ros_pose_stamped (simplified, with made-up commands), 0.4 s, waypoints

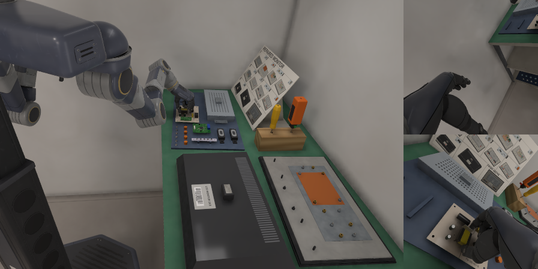R 632 -171 36, 1 0 -100, 43 -90 1, 18, tips 15 23 124, 15 70 125, 6 43 68, -10 40 61, -21 40 55. L 418 254 202, 0 0 -100, -100 0 0, 96, tips 15 12 123, 21 -106 124, 4 -106 125, -13 -107 122, -28 -104 102. Base. Camera -393 -624 689, 77 27 -57, 38 -92 7
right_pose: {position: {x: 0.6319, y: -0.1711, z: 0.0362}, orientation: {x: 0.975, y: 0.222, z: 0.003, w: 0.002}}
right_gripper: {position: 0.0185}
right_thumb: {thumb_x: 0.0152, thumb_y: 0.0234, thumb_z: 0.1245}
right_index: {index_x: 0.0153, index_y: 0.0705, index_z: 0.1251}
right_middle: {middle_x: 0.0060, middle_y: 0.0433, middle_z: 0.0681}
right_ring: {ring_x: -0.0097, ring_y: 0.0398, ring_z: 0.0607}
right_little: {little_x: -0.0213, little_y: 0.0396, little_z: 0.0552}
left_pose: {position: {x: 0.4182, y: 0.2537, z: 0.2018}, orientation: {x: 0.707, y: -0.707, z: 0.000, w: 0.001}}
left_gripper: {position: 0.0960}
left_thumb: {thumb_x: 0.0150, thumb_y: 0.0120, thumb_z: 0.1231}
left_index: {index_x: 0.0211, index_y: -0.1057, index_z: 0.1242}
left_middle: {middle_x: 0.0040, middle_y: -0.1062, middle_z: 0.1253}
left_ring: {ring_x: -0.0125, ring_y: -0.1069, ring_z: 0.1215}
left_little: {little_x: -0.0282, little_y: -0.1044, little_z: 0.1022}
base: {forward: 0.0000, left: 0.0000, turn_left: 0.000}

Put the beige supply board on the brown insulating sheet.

right_pose: {position: {x: 0.6318, y: -0.1720, z: 0.0528}, orientation: {x: 0.975, y: 0.222, z: 0.003, w: 0.002}}
right_gripper: {position: 0.0031}
right_thumb: {thumb_x: 0.0163, thumb_y: 0.0359, thumb_z: 0.1213}
right_index: {index_x: 0.0168, index_y: 0.0587, index_z: 0.1221}
right_middle: {middle_x: 0.0060, middle_y: 0.0433, middle_z: 0.0641}
right_ring: {ring_x: -0.0097, ring_y: 0.0408, ring_z: 0.0567}
right_little: {little_x: -0.0212, little_y: 0.0409, little_z: 0.0525}
left_pose: {position: {x: 0.4181, y: 0.2537, z: 0.2018}, orientation: {x: 0.707, y: -0.707, z: -0.001, w: 0.002}}
base: {forward: -0.0001, left: 0.0000, turn_left: 0.000}
